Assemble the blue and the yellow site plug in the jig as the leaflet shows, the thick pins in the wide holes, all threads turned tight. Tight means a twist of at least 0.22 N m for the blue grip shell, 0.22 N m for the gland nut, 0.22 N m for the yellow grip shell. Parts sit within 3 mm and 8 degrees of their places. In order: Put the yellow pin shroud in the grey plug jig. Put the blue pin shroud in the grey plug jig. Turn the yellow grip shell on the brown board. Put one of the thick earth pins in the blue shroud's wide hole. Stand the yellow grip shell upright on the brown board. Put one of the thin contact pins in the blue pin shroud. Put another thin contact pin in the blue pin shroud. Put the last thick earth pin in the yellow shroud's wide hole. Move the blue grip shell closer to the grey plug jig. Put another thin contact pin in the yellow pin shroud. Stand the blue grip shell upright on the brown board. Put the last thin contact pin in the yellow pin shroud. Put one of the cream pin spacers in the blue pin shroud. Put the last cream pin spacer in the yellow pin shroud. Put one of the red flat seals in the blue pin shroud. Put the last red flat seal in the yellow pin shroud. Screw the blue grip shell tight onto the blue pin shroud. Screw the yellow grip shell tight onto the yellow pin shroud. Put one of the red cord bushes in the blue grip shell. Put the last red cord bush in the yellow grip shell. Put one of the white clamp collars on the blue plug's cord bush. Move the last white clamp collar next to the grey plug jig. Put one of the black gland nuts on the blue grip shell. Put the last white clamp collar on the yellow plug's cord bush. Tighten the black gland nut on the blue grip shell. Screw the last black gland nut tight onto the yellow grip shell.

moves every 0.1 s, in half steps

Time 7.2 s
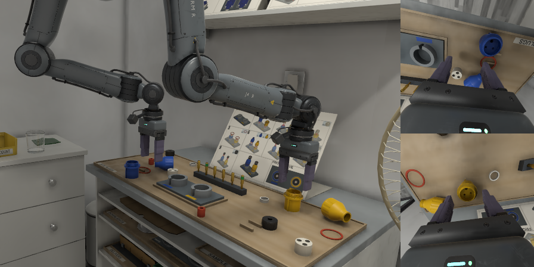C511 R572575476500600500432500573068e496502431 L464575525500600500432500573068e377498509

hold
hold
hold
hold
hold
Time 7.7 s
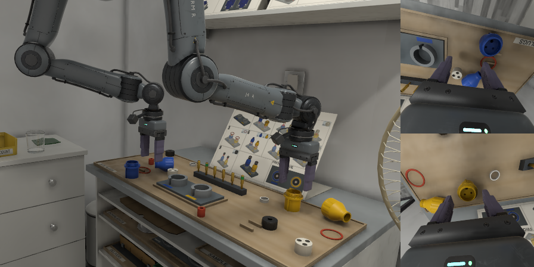C511 R572575476500600500432500573068e496502431 L464575525500600500432500573068e377498509

hold
hold
hold
R500514500 L486500503
R501528501 L467500504
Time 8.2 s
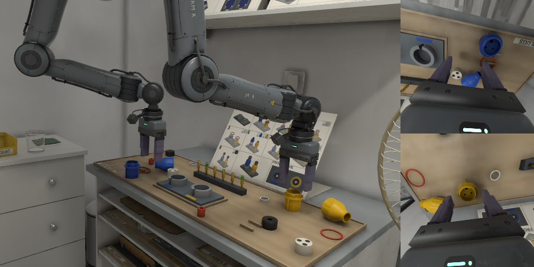C511 R572576476500600500432500573068e496502431 L463575525500600500432500573068e376498509

R499536501 L443500505
R499538501 L429500508
R497532500 L439502506
R500520500 L460500505
R503508500 L483500503
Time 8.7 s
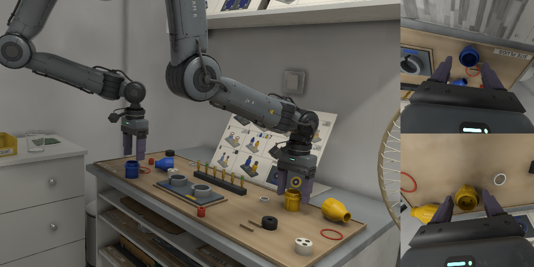C511 R572584476500600500432500573068e498501433 L448575526500600500432500573068e365493504

L496500501
hold
R500500500500500500460
R500500500500500500460
R500500500500500500460
hold
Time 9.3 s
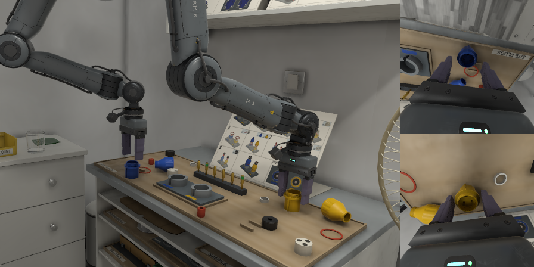C511 R572585476500600500432500573056e498501433 L448575526500600500432500573068e364492504

R500500500500500500460
R500500500500500500490
R500500500500500500490
R500500500500500500490
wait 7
R496486501 L499514499
R486476503 L499528499
R456476507501502499500 L500536500
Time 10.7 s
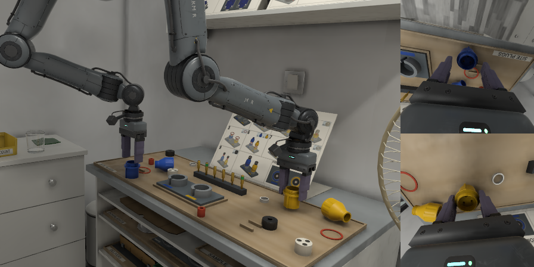C511 R570582477500600500432500573053e496502432 L447578526500600500432500573068e365493505

R426482511503502497500 L501538501
R408486512503502497500 L497530500
R405486512503504497500 L499520499500500500460
R407486513503504497500 L500510500500500500460
R408486515503502497500 L501502501501500499460
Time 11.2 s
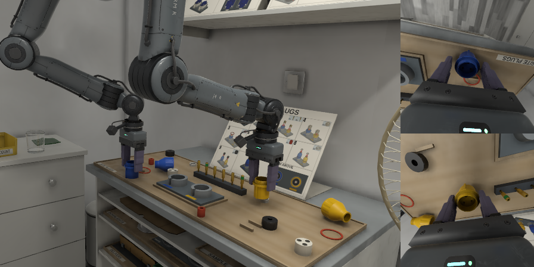C511 R547577480503600503434500576053e479502421 L447585526500600500432500573063e367494507

R405486515503502497500 L501500501501500499460
R405488515503504497500 L500500500500500500490
R405488515 L500500500500500500490
R407488513501502499500 L500500500500500500490
R408490512503502497500
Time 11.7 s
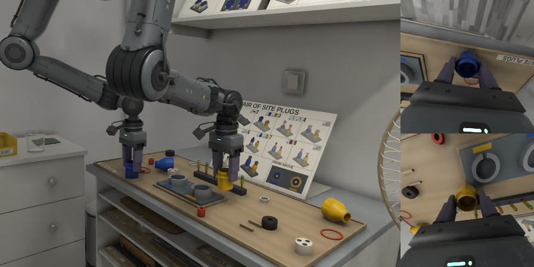C511 R521574483506600505436500577053e473500406 L447585526500600500432500573053e367494508

R415492510503504497500
R436494509
R462498507
R484498504501500499500
hold
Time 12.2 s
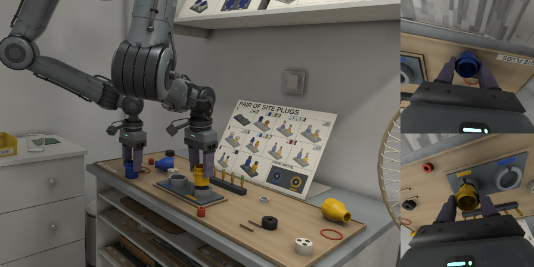C511 R506572485508599506438500578053e476499401 L447585526500600500432500573053e367494508

R500500500
R500500500
R500502500
R503510503
R506516506e476502518
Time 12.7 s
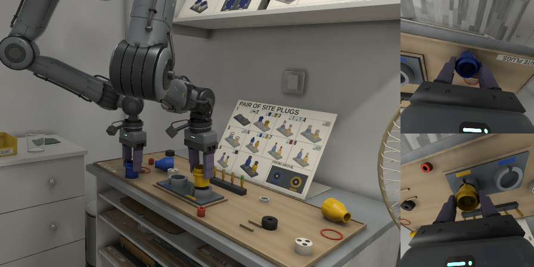C511 R506574486509599506438500578053e475499401 L447585526500600500432500573053e367494508

R503516503e477500517
R500512500e489500506
R500506497500500500500e496500499
R497508494499500501500e496500499
R499510496496500504500
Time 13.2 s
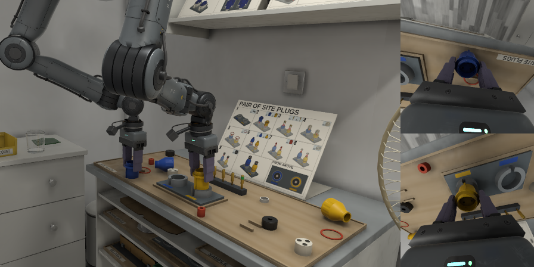C511 R506576486508600506438500578053e472499403 L448585526500600500432500573053e367494508

R500510500494500508500
R501504501496500507500
R500502500
hold
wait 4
R499498501499500501500
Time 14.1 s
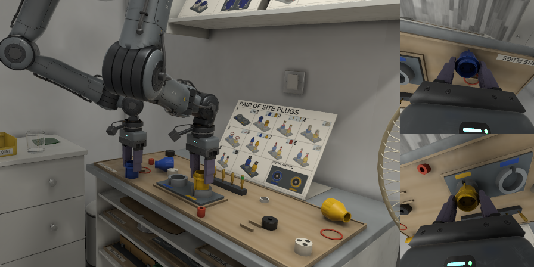C511 R506577486504600504438500578053e471499406 L447585526500600500432500573053e366494508

hold
hold
hold
R500510500499500501500
R500518500496500504500
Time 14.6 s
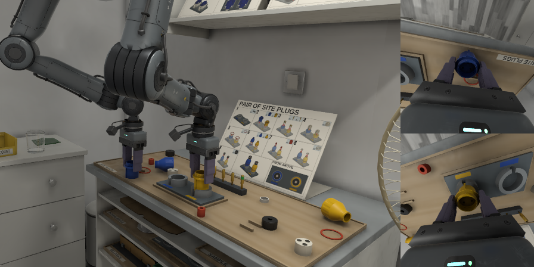C511 R507578486504600503438500578053e472500407 L448585526500600500432500573053e367494508

R500520503497500506500
R500518500497500506511 L501496499
R500510500 L501486499
L509474494
L533466482501500499500
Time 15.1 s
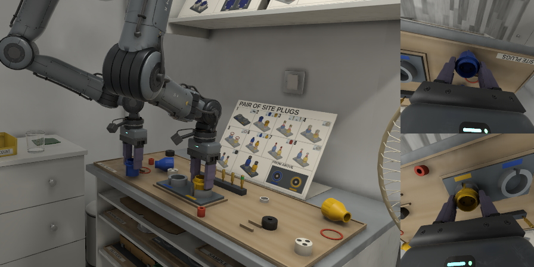C511 R507581486500600500438500578053e471500410 L448582526500600500432500573053e366494507

R500500500 L560466470503500497500
R501486501 L577472461504502496500
R503474500 L578480460503502494500
R503482500e519500485 L550490474
R500494500e519500485
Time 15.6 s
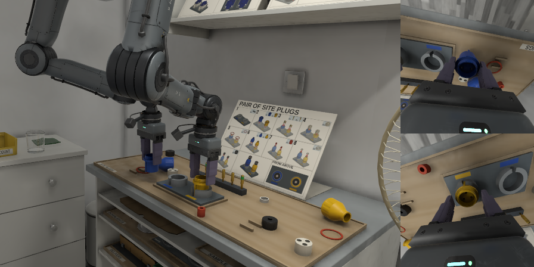C511 R507578486500600500438500578064e473500408 L466575517503600503433500574053e376498516

Re517500486 L499500499
R500500500500500500504 L500500500
R518482496503492497500e514496480 L528494486501500499500
R543460489506482494500e514494469 L563488467504500496500
R574466478509474492500e497494475 L584486457504502496500
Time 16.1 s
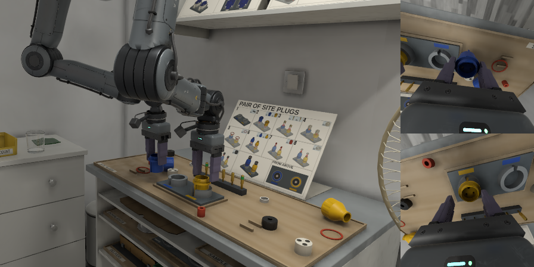C511 R511574485503600502433500574066e478499402 L472574514505600504432500574053e381499518

R589486480511466489500e475496494 L584488457504502496500
R594498478514462489500e460496514 L564490465
R595500477516462490500e457498531 L541494476501500496500
R595500474516462490500e464504552 L521498488
R595498477516462490500 L507498496
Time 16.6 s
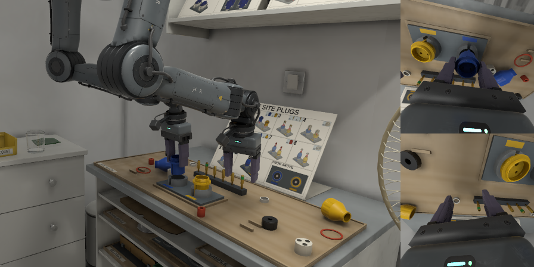C511 R537572479509598517411499547068e468499408 L487572506508599507433500574053e396502521

R596498476517462492500
R595498474516464493500
R592500474517464495500
R592500474517462497500
R591498476518462499500
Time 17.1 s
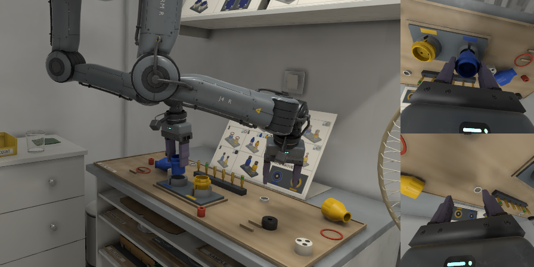C511 R563572473504593536401500512068e481502430 L487572506508599507433500574053e396502521

R592496474518462499500e635492527
R589498474517462500500e647480502
R589500477518462502500e654468475
R581508477517466503500e643456461
R568518478513472504500e625448465
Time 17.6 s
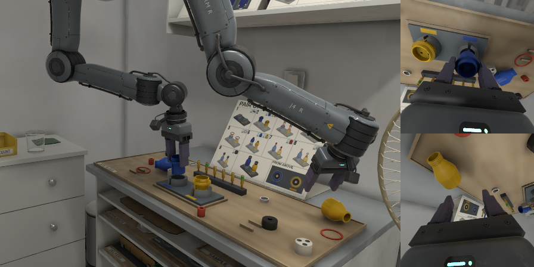C511 R587572466488585551403500477068e521495428 L487572506508599507433501574053e396502521

R551526484510478504500e602446473
R499502501500500500500 L494500503
hold
R507496499
hold
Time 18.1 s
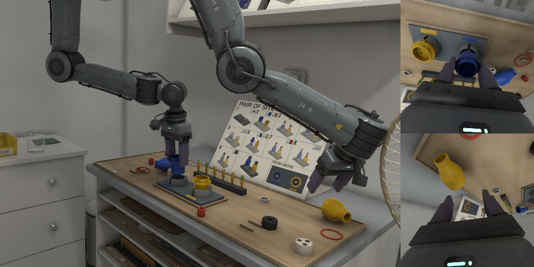C511 R588572466487585551403500476068e522495428 L487572506508599507433500574053e396502521

hold
hold
R511506494484496496500 L507510499503500497500
R520514489469492491500 L510518499504500496500
R530520488452490485500 L506516500
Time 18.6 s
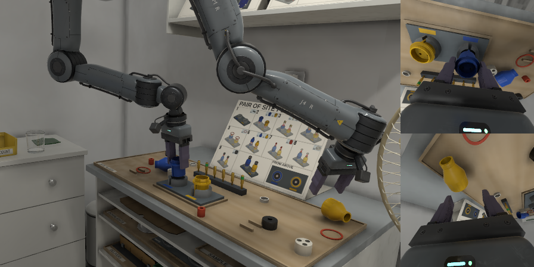C511 R590573465489591541404501473068e522495428 L488574506510599509433500574053e397502522

R531526486439486481500e490504487 L500510500
R524520490446486482500e499500487 L497508497
R517514495461490485500 L497506497
R510508493477496491500 L499508499499500504500
L499510501494500508500
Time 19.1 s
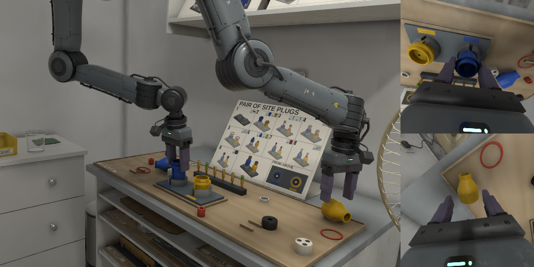C511 R596578463500600501407500463068e523494424 L488576505509599508433500574053e397502521

R500500500499500499500 L499508501494500506500
hold
hold
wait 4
R501500499
hold
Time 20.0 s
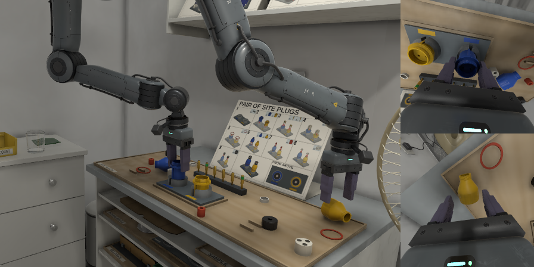C511 R597578462501600500407501463068e523494424 L488576505507600506433500574053e397502519

hold
hold
R497514500 L499496501
R496528501499502501500 L499486501
R496536501 L500478500504500496500
R500538500 L499480499507500493500
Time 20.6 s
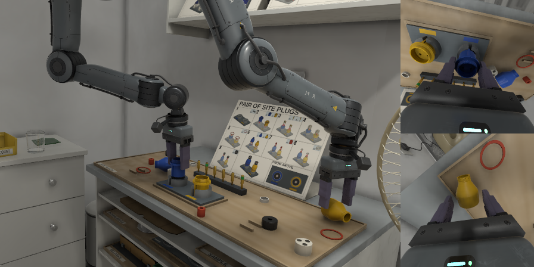C511 R596583463500600499407500464068e525494424 L488573506508599507433500574053e397502521

R500532500 L497490497
R500520500 L499496499501500499500
R501510499
L500500500
R500500500
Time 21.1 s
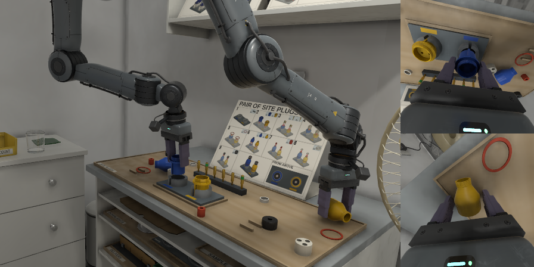C511 R596588462500600499407500464068e527492425 L488572505510599509433500574053e396501524

R500500500500500500460
R499500501500500500460
R499500501500500500460
hold
R500500500500500500460
R500500500500500500460
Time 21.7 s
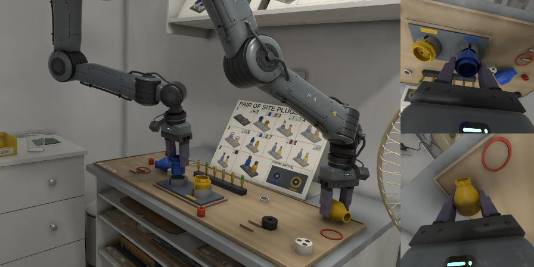C511 R596588463500600499407500464053e527492425 L488572505510599509433500574053e396501524

R500500500500500500490
R501500499500500500490
R501500499501500499490
hold
hold
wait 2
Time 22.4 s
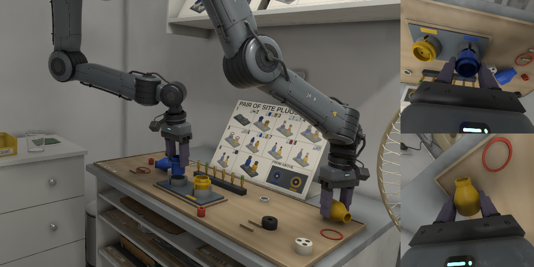C511 R596588462501600500407501464053e527493425 L488572505510599509433500574053e396501524

R497488500499504501500 L503510503506500492500
R496476501500514500500 L501518504511500486500
R487482504501538501500 L499518507510500490500
R482492504501560501500 L499512501
R480498503500570500500 L499506496
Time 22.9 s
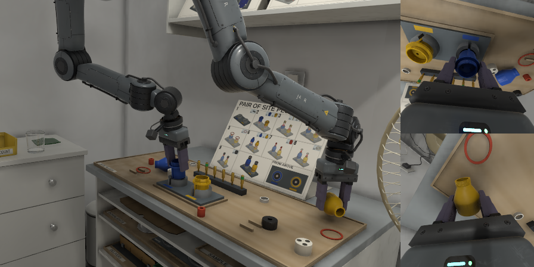C511 R593585463500600501400500497053e521495425 L488576506516597515433500574053e397500530

R480500503499574499500 L497504494
R479500504499574501500 L501504499496502504500
R480498503500572500500 L504506501491502508500
R480500503500572500500 L501506501
R480502503500570500500
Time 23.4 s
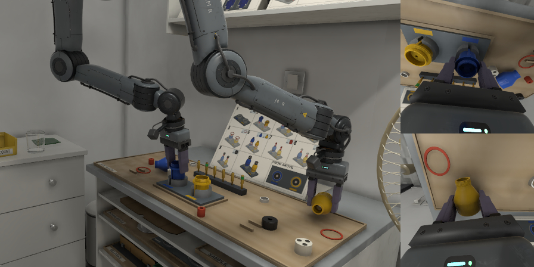C511 R587585464500600501422499563053e510499429 L488577506513599512434500575053e397501525

R484508504499558499500
R489514500497540500500
R494516500499522501500
R500514503
hold
